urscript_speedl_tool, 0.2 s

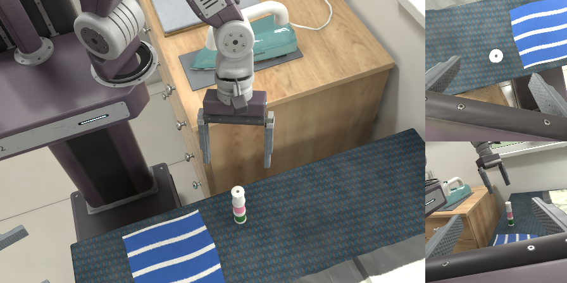R -374 679 270, 82 8 57, 57 -4 -82, 110. L -30 746 492, -4 95 -32, -99 0 15, 110. Camera 954, -9 81 58, 99 10 0

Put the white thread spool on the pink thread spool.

speedl(in_tool([0.000, 0.000, 0.000, 0.00, 0.00, 0.00]), a=5) # right
rq_move(0) # right
speedl(in_tool([0.000, -0.002, -0.011, 0.00, 0.00, 0.00]), a=5) # left
rq_move(0) # left
